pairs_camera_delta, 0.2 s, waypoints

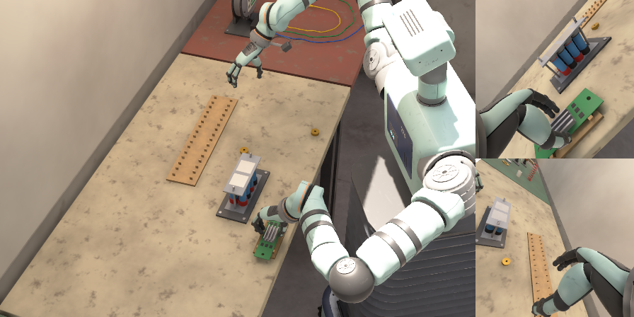R 26 -229 1940, 4 70 71, -91 32 -26, 67, tips 12 -1 104, 18 79 105, 3 79 105. L 88 189 1751, 4 70 71, 93 23 -28, 38, tips 13 -14 104, 18 -65 106, 4 -64 106. Base. Camera 1422, -5 -70 -71

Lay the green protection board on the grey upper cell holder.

R: position x=+0 y=+0 z=+0 grip=+1 thumb thumb_x=+0 thumb_y=+1 thumb_z=+0 middle middle_x=+0 middle_y=+0 middle_z=+0 | L: position x=+0 y=+0 z=+0 grip=-11 thumb thumb_x=+0 thumb_y=-6 thumb_z=+0 index index_x=+0 index_y=+6 index_z=+0 middle middle_x=+0 middle_y=+6 middle_z=+0 | base forward=+0 left=+0 turn_left=+0.0
